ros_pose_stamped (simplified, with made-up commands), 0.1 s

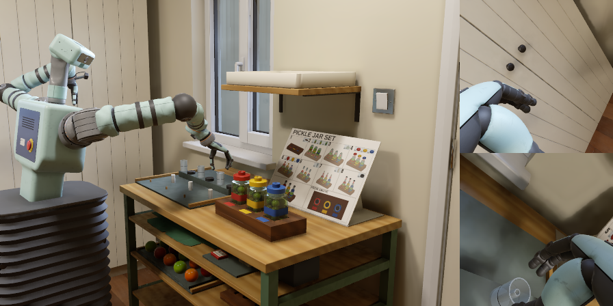R 630 -215 107, 0 0 -100, 90 -43 0, 44, tips 12 11 105, 20 68 105, 5 68 105. L 305 468 346, 0 -1 -100, -41 -91 1, 81, tips 13 10 103, 18 -89 104, 3 -90 105. Base. Camera -505 -1668 525, 62 76 -19, 77 -63 -1
right_pose: {position: {x: 0.6298, y: -0.2149, z: 0.1067}, orientation: {x: 0.846, y: 0.533, z: -0.003, w: 0.001}}
right_gripper: {position: 0.0440}
right_thumb: {thumb_x: 0.0124, thumb_y: 0.0111, thumb_z: 0.1047}
right_index: {index_x: 0.0200, index_y: 0.0675, index_z: 0.1052}
right_middle: {middle_x: 0.0052, middle_y: 0.0679, middle_z: 0.1051}
left_pose: {position: {x: 0.3051, y: 0.4685, z: 0.3457}, orientation: {x: 0.977, y: -0.211, z: 0.001, w: 0.004}}
left_gripper: {position: 0.0806}
left_thumb: {thumb_x: 0.0128, thumb_y: 0.0103, thumb_z: 0.1033}
left_index: {index_x: 0.0178, index_y: -0.0890, index_z: 0.1043}
left_middle: {middle_x: 0.0034, middle_y: -0.0895, middle_z: 0.1053}
base: {forward: 0.0000, left: 0.0000, turn_left: 0.000}

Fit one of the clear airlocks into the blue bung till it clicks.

right_pose: {position: {x: 0.6296, y: -0.2156, z: 0.0992}, orientation: {x: 0.846, y: 0.533, z: -0.003, w: 0.001}}
right_gripper: {position: 0.0442}
right_thumb: {thumb_x: 0.0125, thumb_y: 0.0105, thumb_z: 0.1047}
right_index: {index_x: 0.0196, index_y: 0.0676, index_z: 0.1052}
right_middle: {middle_x: 0.0052, middle_y: 0.0681, middle_z: 0.1051}
left_pose: {position: {x: 0.3052, y: 0.4683, z: 0.3457}, orientation: {x: 0.977, y: -0.211, z: 0.001, w: 0.003}}
base: {forward: 0.0000, left: 0.0000, turn_left: -0.001}
